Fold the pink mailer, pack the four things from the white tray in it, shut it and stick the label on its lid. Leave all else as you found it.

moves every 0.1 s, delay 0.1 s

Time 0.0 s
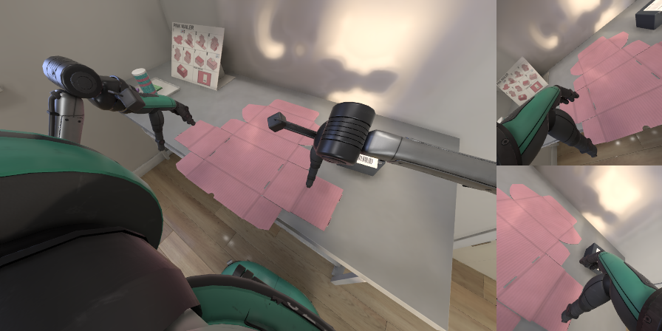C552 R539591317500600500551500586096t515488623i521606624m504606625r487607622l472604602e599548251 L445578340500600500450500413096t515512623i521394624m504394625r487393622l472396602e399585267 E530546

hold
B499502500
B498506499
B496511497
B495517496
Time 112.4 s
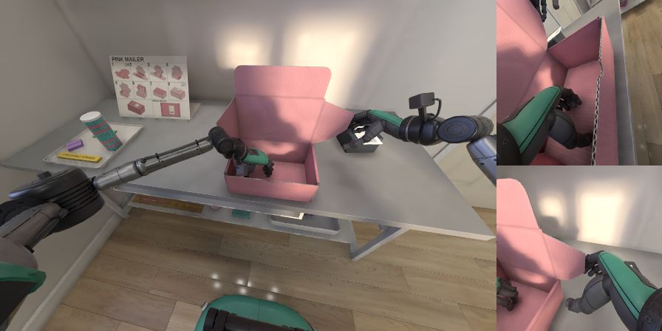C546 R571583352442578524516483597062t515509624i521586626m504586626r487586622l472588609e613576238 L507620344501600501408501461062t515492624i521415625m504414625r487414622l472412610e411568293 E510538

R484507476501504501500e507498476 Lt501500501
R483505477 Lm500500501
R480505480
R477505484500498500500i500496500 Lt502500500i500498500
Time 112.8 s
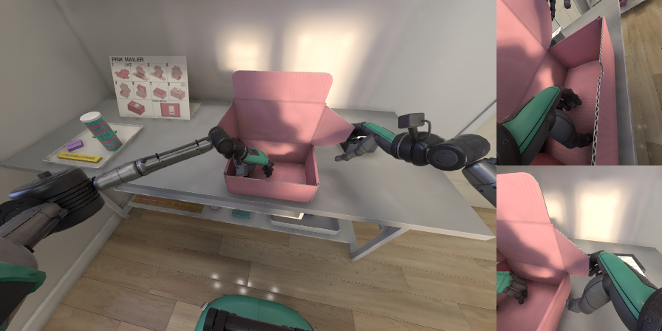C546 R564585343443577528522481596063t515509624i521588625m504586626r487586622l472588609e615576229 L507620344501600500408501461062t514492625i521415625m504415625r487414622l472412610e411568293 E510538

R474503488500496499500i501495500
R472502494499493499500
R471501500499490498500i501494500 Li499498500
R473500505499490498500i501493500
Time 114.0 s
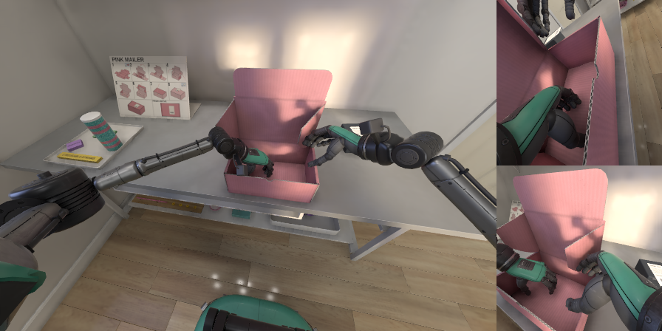C546 R544587341441579517502481598061t515509624i521583625m504586626r487586622l472588609e610580238 L507620344501600501408501461063t515492624i521413625m504415625r487414622l472412610e411568293 E510538

R510500498499500499500i501504501
R528499493497499497500
R540495490499496494500i500503500
R539489490503493491500 Li500502500m500498501
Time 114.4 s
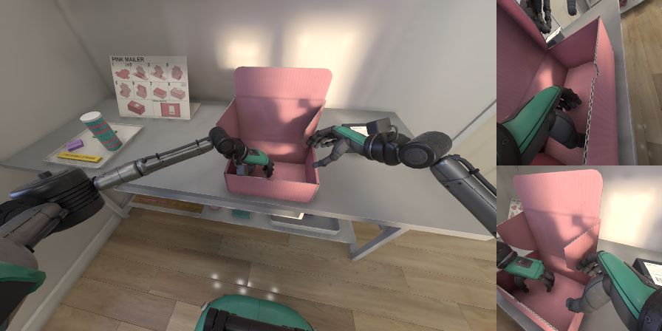C546 R549586339442580515502483599062t515509624i522586626m504586626r487586622l472588609e612578236 L507620344501600501408501461063t515492624i521413625m504414625r487414622l472412610e412568293 E510538

R530483488509492487500
R518476484516493484500i499499500 Lt502499500
R509469479521495483500i499498500
R504465475525497482500 Li499502500
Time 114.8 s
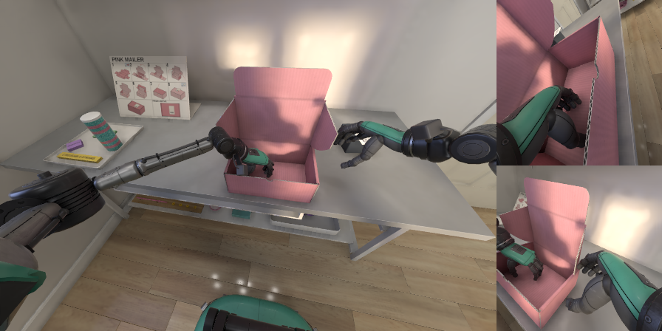C546 R562578333458587523486468594063t515509624i521587625m504586626r487586622l472588609e622565223 L507620344501600501408501461063t515492624i521414625m504415625r487414622l472412610e411568293 E510538

R496464478525499483500
R487463485523501486500 Lt501499500
R482463497519505491500e492524506 Li500502500
R477462509516509496500e481550533
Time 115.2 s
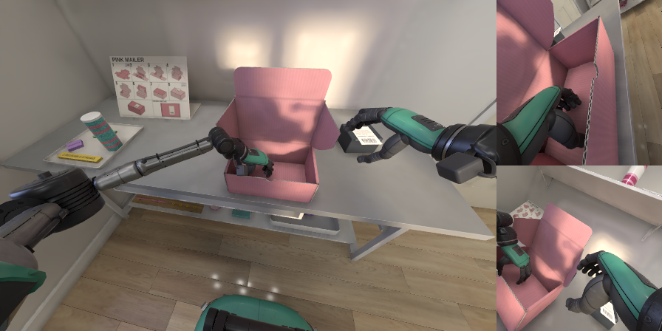C546 R561564327476583550476445580062t515509624i521586625m504586626r487586622l472588609e625556215 L507620345501600501408501461062t516492624i521415625m504414625r487414622l472412610e411569294 E510538

R471461519514512499500e471554557 L499505500
R465459525513514501500
R462459530512515502500
R463465536511514502500
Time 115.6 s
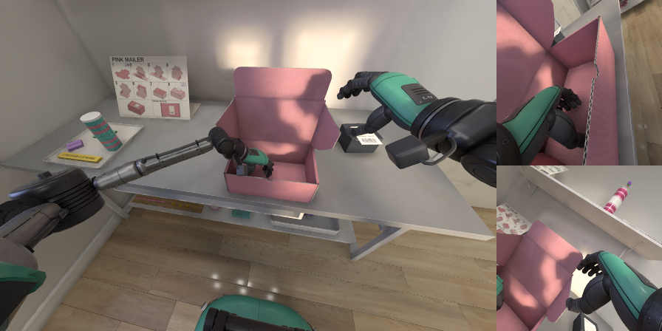C546 R551548334488571569486430570062t515509624i521586625m504586626r487586622l472588609e614576235 L507620345501600501408501461062t516492624i521416625m504415625r487414622l472412610e411568293 E510538

R466474543510511501500 Lt500499500i500500501
R470485551508508501500
R475498550506505500500
R485516535505502500500e481506510 Li501499500
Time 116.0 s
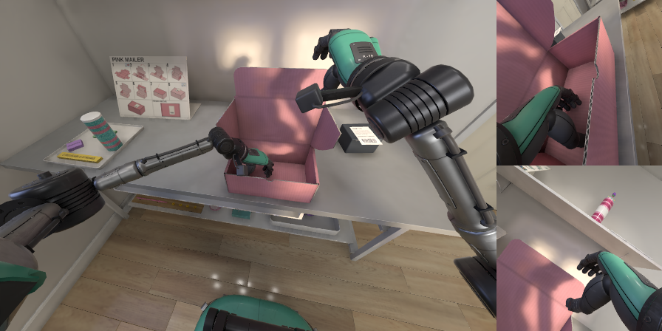C546 R537536351499561579499421561062t515509624i521586625m504586626r487586622l472588609e593580262 L507620345501600501408501461061t516492624i521416626m504414625r487414622l472412610e411569293 E510538

R495529521506501500500e495515490 Lt499500500
R501532516509500501500e498520482
R502527518513500501500e495521481
R503521521517500500500e490521483
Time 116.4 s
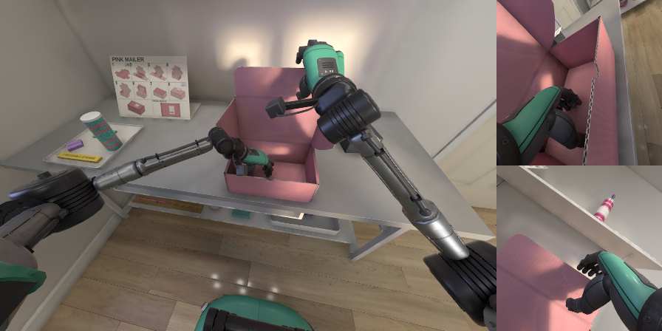C546 R533544362500553585501415553062t515509624i521586625m504586626r487586622l472588609e588584262 L507620345501600501408501461062t516492624i521415626m504414625r487414622l472412610e411568293 E510538

R504515522520501500500e482522485 Li500499499
R505511521520501500500 Li500499499
R506512520520500500500 Lt499501500
R505514517517500501500
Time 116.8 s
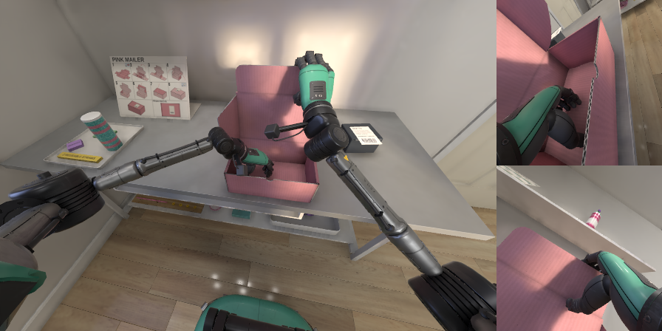C546 R534548370501529596500404529062t515508624i521586625m504586626r487586622l472592608e582593257 L507620345501600501408501461062t515491624i521415625m504414625r487414622l472412610e411569294 E510538

R504517512514500501500 Li500500501
R501518502507500501500t500498500i500498500l500493502 Lt499502501m500500501
R499520493498500501500t500499500l500489503
R498519483490501502500i500496500l499489503
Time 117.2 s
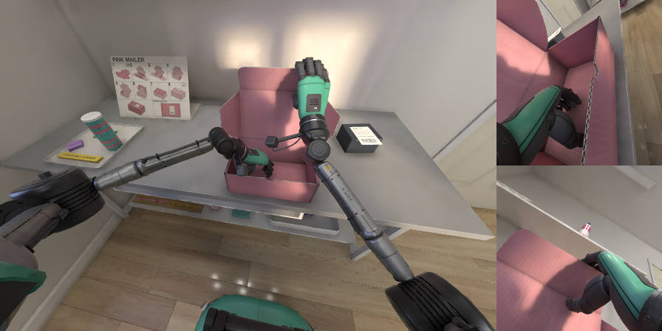C546 R534552374500511599498401511063t515509624i521588625m504586626r487586622l473595607e574598254 L507620345501600501408501461062t515491624i521414626m504414625r487414622l472412610e412569294 E510538

R498518477485501502500l499490503e503510478 Lt499503500i500499500m501500500
R498519475484500502500l499491502 Lt500497500i500501500m501501500
R499522476485500501500i500500501l500492502 Lt500491499i500504499m501503499
R500524480489500501500i500501500 Lt501485498i500508499m500505499
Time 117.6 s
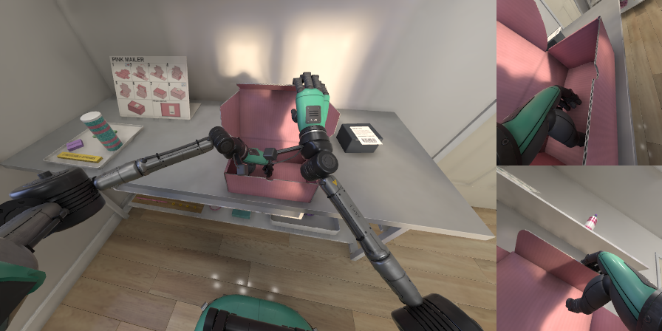C546 R533560363500530595499405530062t515508624i521585625m504586626r487586622l473586610e577601244 L507620345501600501408501461062t515491625i521414626m504414625r487414622l472412610e412568294 E510538

R501523484493500501500i500499500l500495501 Lt501486499
R502519490m500498500l499498500 Lt501492499i500504500m500501500
R502515496i500497500l499500500 Lt500499500i500501500m500498500
Rm500496500 Lt500502500i500499500
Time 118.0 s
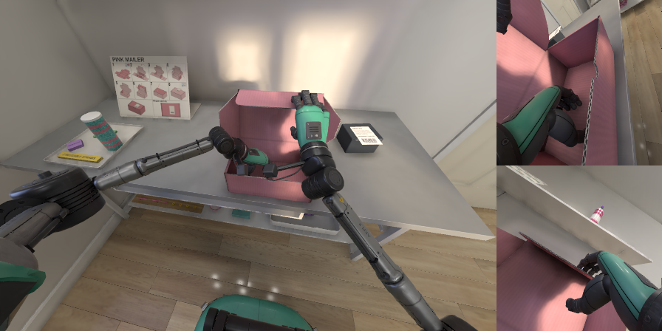C546 R532567357500537593499407537065t515508624i521587625m504588625r487587622l473581611e579603239 L507620344500600500408500461049t515483624i521419625m504419625r487414622l472412610e412568294 E510538

R503505502i500497500l500506499 Lt500504501i500498501m500498501
Ri499497500l500506499 Lt500505501i500497501m500498501
Ri499496500m499495499
R503502501r500498500 Lt500505500i500496500
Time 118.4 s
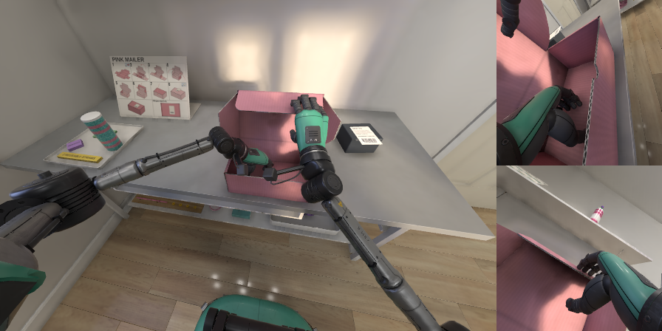C546 R532569356500537593500407537064t515508624i521587625m504588626r487587622l472586610e578603238 L507620345501600500408501461050t515484624i521420625m504417625r487414622l472412610e412568294 E510538

R502491495m499494499 Lt500506500i500496500m500498500l500499500
R500475486 Lt500508500i500494500m500496500r500498500l500498499
R498465478m500496500r501500500e512493506 Lt500510500i500492500m500495500r500496500l500497499
R497464474r500501500 Li500492500m500495500
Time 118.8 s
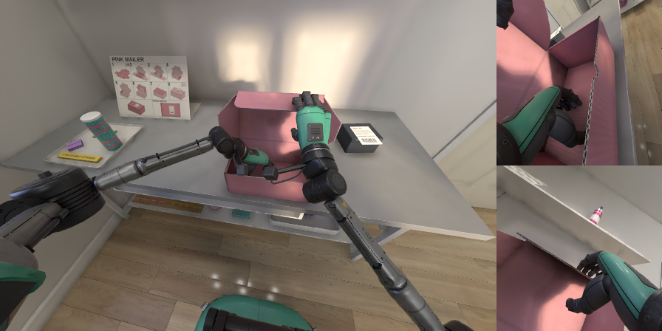C546 R532564353500537593500407537061t515508624i521584625m504584625r487585622l472588609e580602238 L507620344501600500408501461055t515487624i521418625m504415625r487413622l472411609e412568294 E510538

R496469474498500500500i500501500m500501500 L499499499t500509500i500492500m500496500l500496499
R495475475496501500500i500502500m500503500 L499491499i500491500m500496501
R495482478494501500500 L499475499500501500500t500502500m500498500
R494489481491501500500 L498459498t500499500i500500499m499500500
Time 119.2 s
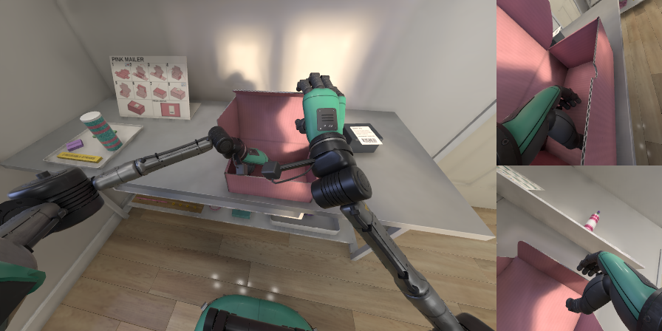C546 R530551342501540592500408540061t515508624i521584625m504584625r487586622l472588609e583600240 L506619344500600500408500461072t515497624i521410625m504410625r487410622l472409609e411568293 E510538

R494496485488501500500 L493449494500499500500i500502500m500501500
R494501488486501501500 L487444490m500501500
R494503489485502501500e488497519 L478445487500496500500
R495503490485502500500e486496520 L470449484499493500500t500499500i500503500m500502500r500502500l500504501e472475489
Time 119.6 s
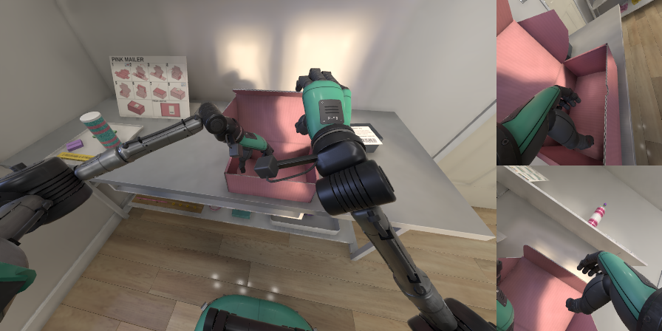C546 R528549335502554584502416554062t515508624i521585625m504585625r487586622l472588609e579600245 L503600342501600501408501461072t515497624i521410625m504410625r487410622l472408608e407561294 E510538

R495502490485502500500 L462454484499491500500i500501500m500501500r500504500
R494502489485501500500 L456457486499489500500t500491500i500505500m500502500
R494504489485501500500e487491521 L452459489500488500500t500497500i500503500m500503500
R494505490485500500500e495486523 L451461491501486499500t500498500i500502500m500501500
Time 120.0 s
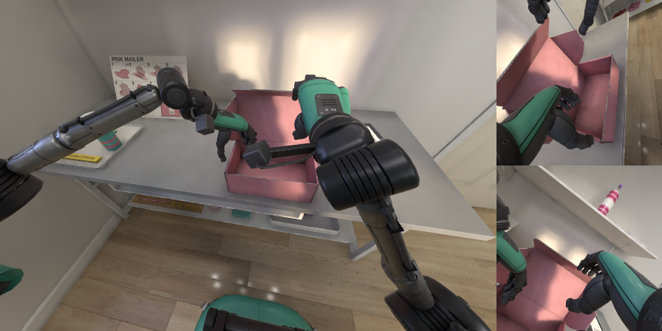C546 R525551330503571571504429571062t515508624i521585625m504585625r487586622l472588609e572598253 L489580336501600501413501450068t515494625i521412625m504411625r487413622l472412609e394552287 E510538

R495507490485497499500e502485521 L457460497504485497500t500502500i500499500r500499500l500499500
R494510490485493498500e506486516 L465458504507484495500t500503500i500497500m500497500r500497500l500497499
R494513490484488497500e506492508 L476454514512482492500t500504500i500496500m500497500r500495500l500497499
R494516490484484497500e503498501 L485452521517480490500t500504500i500496500m500497500l500497499
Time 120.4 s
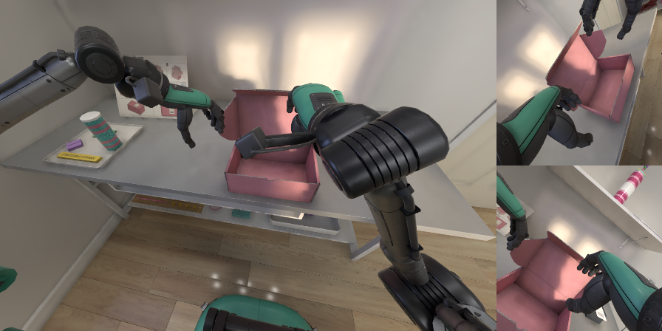C546 R523554326502584554500446584062t515508624i521585625m504585625r487586622l472588609e573593261 L471563335504600507426508433065t515493625i521413625m504412625r487413622l472411609e382542274 E510538

R493518490485481497500 L490450525520480489500l500497499
R492519491485480497500e505500498 L492450526521480488500
R493519490485480497500e512496500 L493450527521479488500
R494520489486481497500e512497498 L494452527521479488500
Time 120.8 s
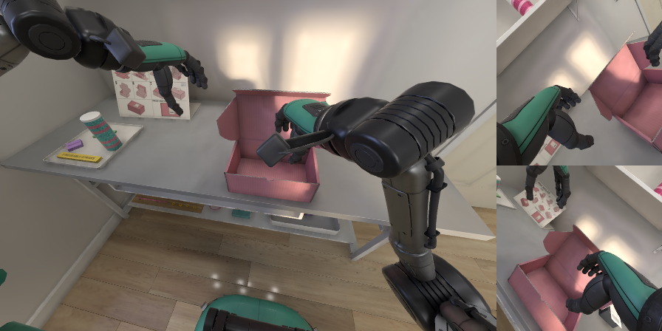C546 R520562321495594533475466591062t515508624i521585625m504585625r487586622l472588609e574592261 L467543346514592536451537421072t515497625i521409625m504409625r487409622l472407608e380539269 E510538

R497520488489483498500 L496456525520481489500
R500518488492485499500t500499500i500502500m500502500r500501500l500502500 L496462522518484491500l500501500
R503514489496490500500t500495500i500506500m500506500r500505500l500505498 L497473516513488494500
R504509490499494500500r500505500l501504499 L498483510508492496500l500501501
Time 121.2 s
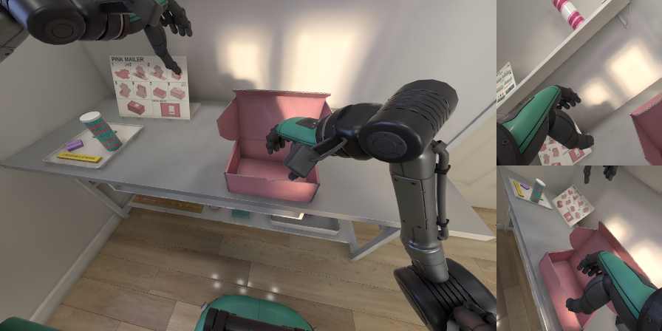C546 R518570315492598516452482586062t515508624i521585625m504585625r487586622l472588609e578593258 L465523357514576563480565426072t515497625i521409625m504409625r487409622l472407608e383540275 E510538

R503505493l500503499 L499491505504496498500l501501501
Rl501500500
Rl500501500 Ll500499500
hold
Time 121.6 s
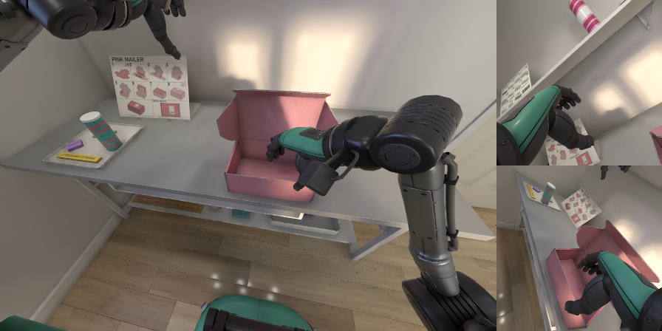C546 R519573312491599515447483583072t515503624i521591625m504591625r487591622l473592608e580594255 L464518360512571570488571430073t515497625i521409625m504409625r487409622l473408608e385541278 E510538

Rm500500501
hold
hold
R501499500
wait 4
Lt500503500i500496500m500498500r500504500l500499500
Lt500508500i501491500m501494500r500523494l501513503
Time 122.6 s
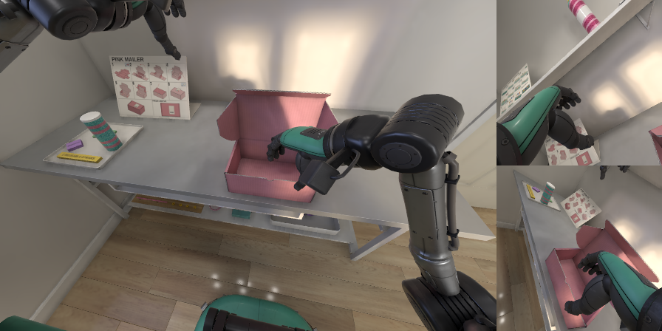C546 R519573312491599515448483583073t515503624i521591625m504591626r487591622l473592608e580594255 L464519360512571570488571430073t515497625i521409625m504409625r487409622l473408608e385541278 E510538

Lt500512499i502488500m502488500r502545474l505541494
Lt500512498i502490499m502487500r502543455l507553470
Li502494499r505525456l505536451
Lr502508475l503510460
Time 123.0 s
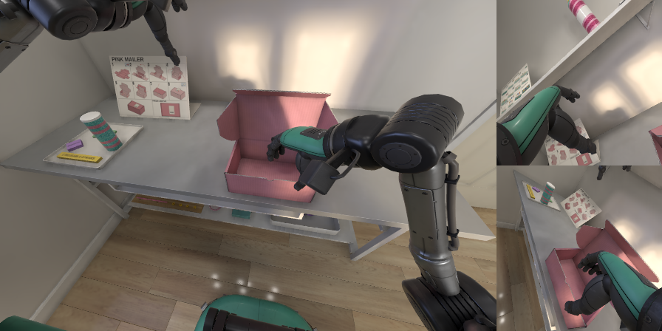C546 R519573312491599515448483583073t515503624i521591625m504591626r487591622l473592608e580594255 L464519360512571570488571430096t515510623i523395625m506396626r490457586l478459591e385541278 E510538

Lr500501492l500499483
Lr500500494l500499494
hold
hold
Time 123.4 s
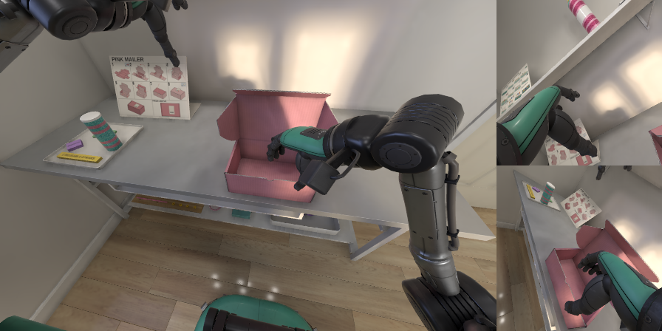C546 R519573312491599515448483583073t515503624i521591625m504591626r487591622l473592608e580594255 L464519360512571570488571430096t515512623i524394624m506394625r490460568l479461561e385541278 E510538

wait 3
Rt500498501i501503501m501501500r500498500l499500500
Rt500493500i502507500m501505500r500480496l501491502
Rt500488499i502512499m502511500r501460480l504466498
Rt500488498i502511498m502513499r502455456l507448475
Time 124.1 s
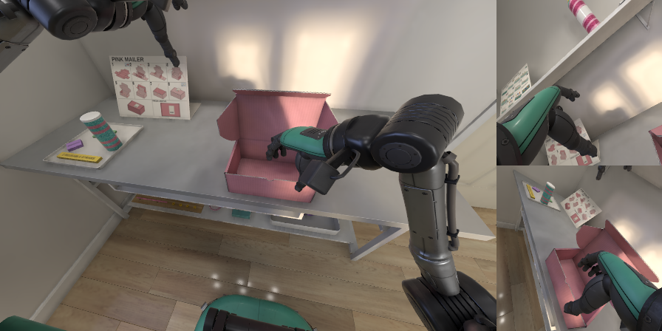C546 R519573312491599515448483583081t515499625i522596626m504594626r487578619l474585610e580594255 L464519360512571570488571430096t515512623i524394624m506394625r490460566l478461560e385541278 E510538

Rm502510500r502471454l505459452
Rt500496499m501505500r501489471l501484458
Rt500498500m500502500r501498490l499502478
Rl500501494
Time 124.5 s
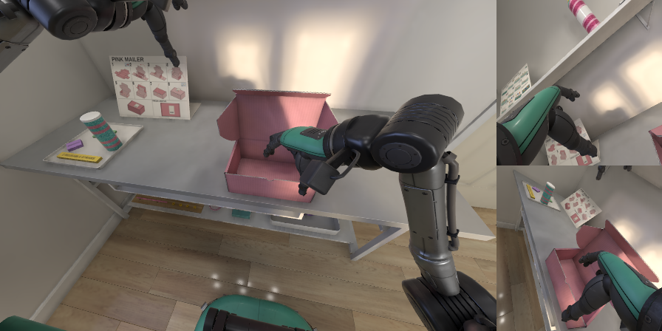C546 R519573312491599515448483583096t515489623i523605624m507606626r490540572l478538565e580594255 L464519360512571570488571430096t515512623i524394624m506394625r490460566l478461560e385541278 E510538

Rr500501495l501500496
hold
hold
Rr500500499
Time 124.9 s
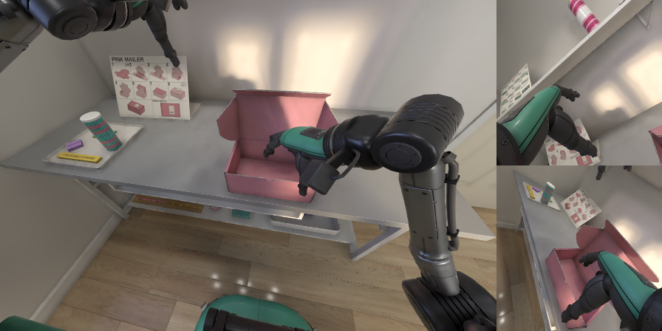C546 R519573312491599515448483583096t515488623i523605624m506606625r490540567l479539560e580594255 L464519360512571570488571430096t515512623i524394624m506394625r490460566l478461560e385541278 E510538

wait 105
B500501501
B502506504
B506513508
B509522514
B512530519
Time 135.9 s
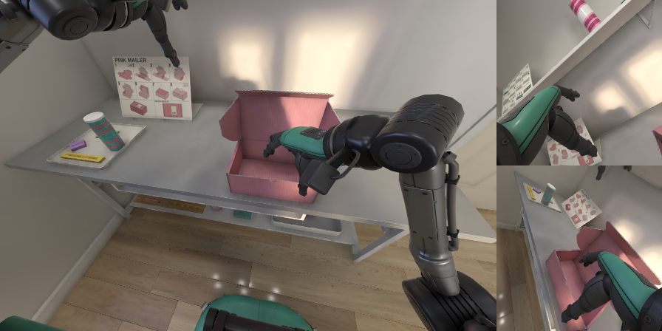C546 R519573313491598515448482583096t515488623i523605624m506606625r490540566l479539560e579594256 L464518360512571570488571431096t515512623i524394624m506394625r490460566l478461560e384541279 E510538

B514538524
B517545528
B519551532
R498500500 B521556535
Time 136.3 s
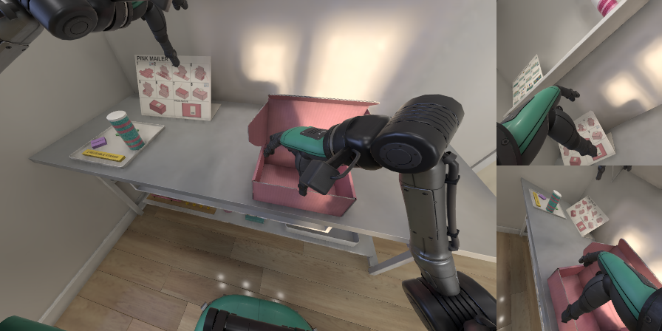C546 R519573312491599515448483583096t515488623i523605624m506606625r490540566l479539560e580594255 L464518360512571570488571430096t515512623i524394624m506394625r490460566l478461560e384541278 E510538

B523560538
B524564540
B525566542
B525568543
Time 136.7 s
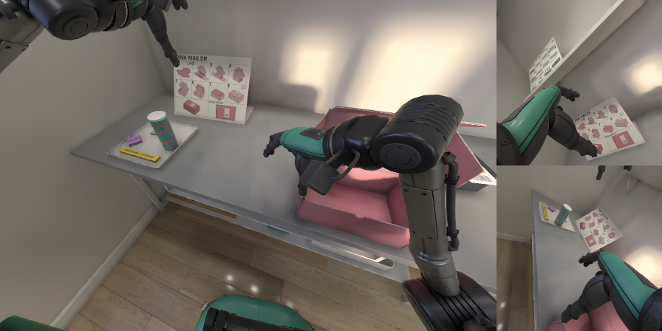C546 R519573312491599515448483583096t515488623i523605624m506606625r490540566l479539560e580594255 L464518360512571570488571430096t515512623i524394624m506394625r490460566l478461560e385541278 E510538

B525569544
B525569543
B524567542
B523564541
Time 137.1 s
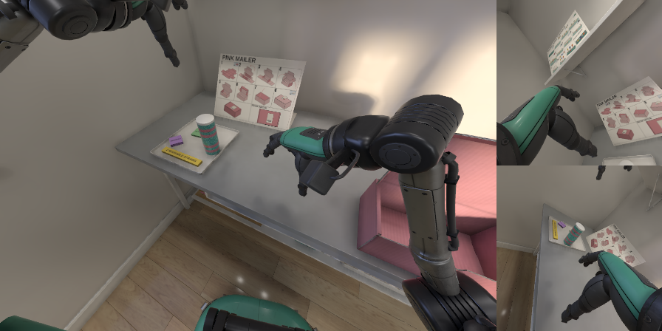C546 R519573312491599514448483583096t515488623i523605624m506606625r490540566l479539560e580594255 L464519360512571570488571430096t515512623i524394624m506394625r490460566l478461560e385541278 E510538

B522560539
B521556535
B519550532
B517544528
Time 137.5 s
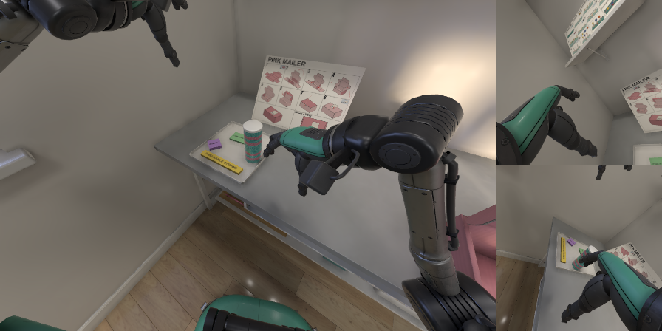C546 R519573312491599514448483583096t515488623i523605624m506606625r490540566l479539560e580594255 L464519360512571570488571430096t515512623i524394624m506394625r490460566l478461560e385541278 E510538

B515537524
B512530519
B509522514
B505514509
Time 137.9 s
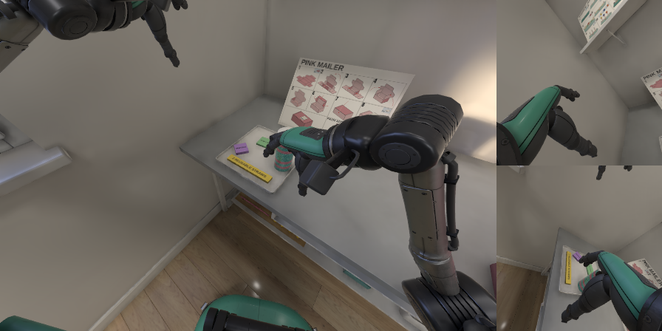C546 R519573312491599514448483583096t515488623i523605624m506606625r490540566l479539560e581594254 L464519360512571570488571430096t515512623i524394624m506394625r490460566l478461560e386541278 E510538

B502506504
hold
hold
hold
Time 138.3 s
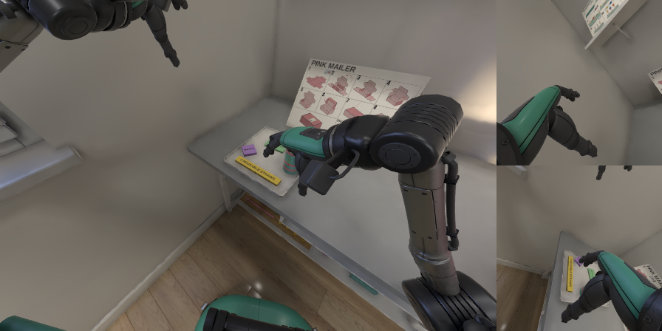C546 R519573312491599514448483583096t515488623i523605624m506606625r490540566l479539560e580594255 L464519360512571570488571430096t515512623i524394624m506394625r490460566l478461560e385541278 E510538

hold
hold
hold
hold
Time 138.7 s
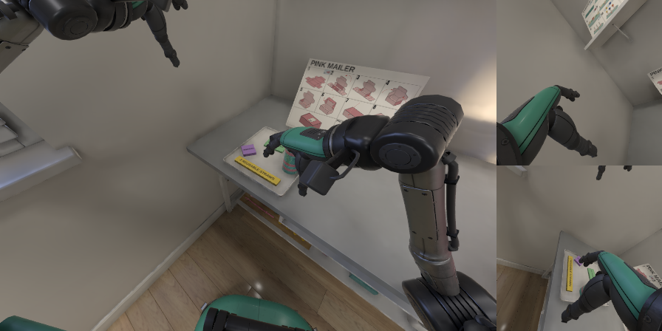C546 R519573312491599514448483583096t515488623i523605624m506606625r490540566l479539560e580594255 L464519360512571570488571430096t515512623i524394624m506394625r490460566l478461560e385541278 E510538

hold
hold
hold
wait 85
R499501502500502500500t500503501i500499501
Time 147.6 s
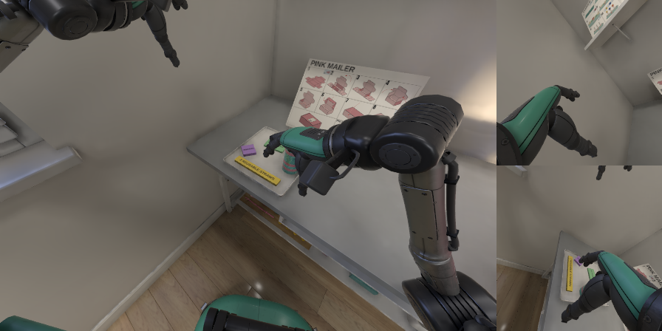C546 R519573312491599515448483583096t515488623i523605624m506606625r490540566l479539560e580594255 L464519360512571570488571430096t515512623i524394624m506394625r490460566l478461560e385541278 E510538

R496508514498512502500t500510502i500489502m500494500
R491515528496524505500t500515501i500484501m500488500
R489519535496530506500m500488500
R488520537496531506500t500509499i500491499m500488500e486496513
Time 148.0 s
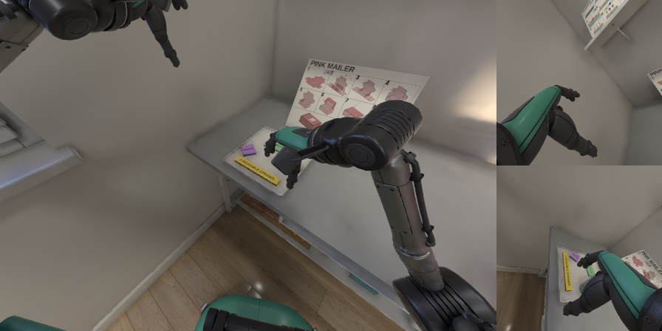C546 R516578322490599513474485595076t515502625i523590625m506596625r490540566l479539560e575595257 L464519360512571570488571430096t515512623i524394624m506394625r490460566l478461560e385541278 E510538

R488520536496531506500t500510500i500490500m500488500e492489518
R489520536496531506500t500507500i500489500m500488500e495483523
R489521536496531506500t500506500i500494500m500489500e494480526
R489522536496531506500t500504500i500496500m500495500e492477528
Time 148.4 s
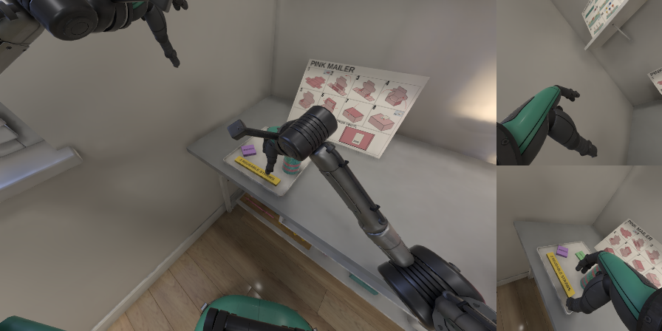C546 R512586335487598512513490599056t515510624i523580625m506583625r490540566l479539560e572591263 L464519360512571570488571430096t515512623i524394624m506394625r490460566l478461560e385541278 E510538

R489525536497530505500t500504500m500497500e484482523
R490528535497527505500t500504500e474490516
R491532530498522504500t500505500i500497500m500496499r500500499l500500499e471497508
R492531525498518504500t500501500i501500500m500499500e474499504
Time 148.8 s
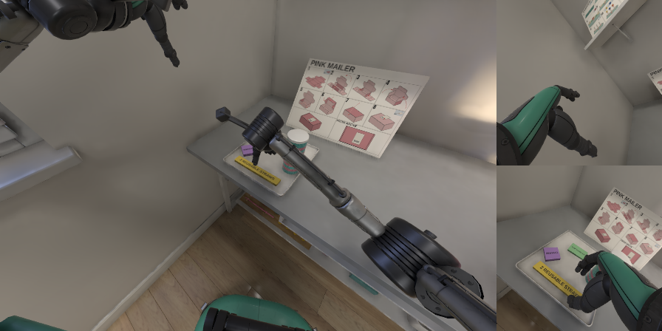C546 R508597349485598512552497586048t515515624i523578625m506579625r490540566l479539560e565584272 L464518360512571570488571430096t515512623i524394624m506394625r490460566l478461560e385541278 E510538

R494525517499512503500i500501500
R497516510500507501500t500499500
R499508504500503500500l500500501
hold
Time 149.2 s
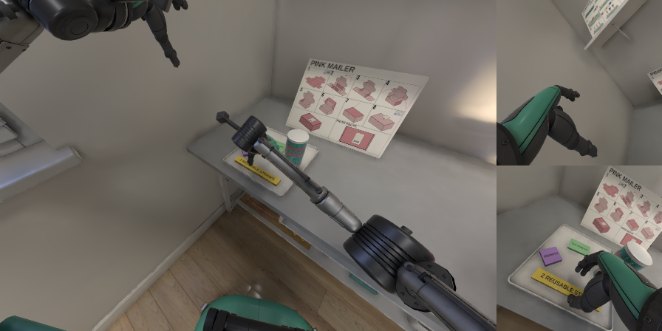C546 R506607356485598513564500576047t515516624i523578625m506578625r490540566l479539559e557584274 L464519360512571570488571430096t515512623i524394624m506394625r490460566l478461560e385541278 E510538

R500500500
hold
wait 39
R500510501
R500521501
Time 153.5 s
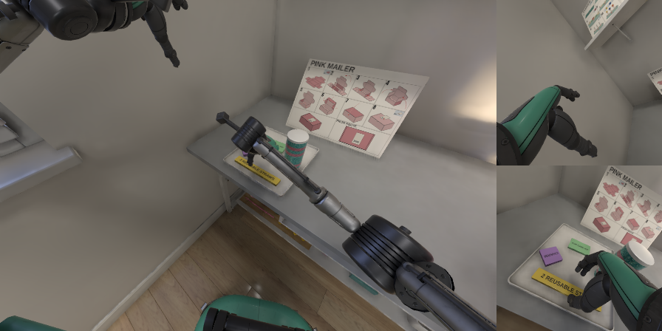C546 R506607356484598513564500577047t515516624i523578625m506578625r490540566l478539560e556584274 L464519360512571570488571430096t515512623i524394624m506394625r490460566l478461560e385541278 E510538

R500525500500500501500
R500522500
R500520500
R500517500
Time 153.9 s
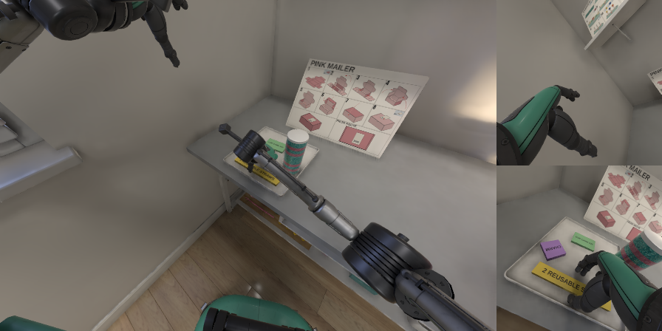C546 R506617356484598513564501577047t515516624i523578625m506578625r490540566l478539560e556586271 L464519360512571570488571430096t515512623i524394624m506394625r490460566l478461560e385541278 E510538

R500510500
R500503500
hold
Rt500503500i500498500m500498500
Rt500505500i500495500m500495500
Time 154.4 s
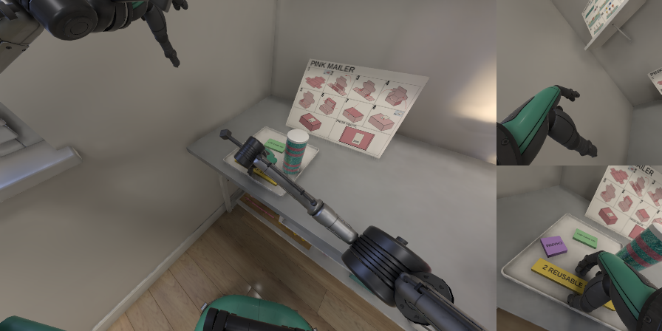C546 R506620357484598513564500577047t515516624i523578625m506577625r490540566l478539560e556588270 L464519360512571570488571430096t515512623i524394624m506394625r490460566l478461560e385541278 E510538

Rt500505500
Rt500505500i500495500m500495500
Rt500504500i500495500m500496500
Rt500504500m500496500
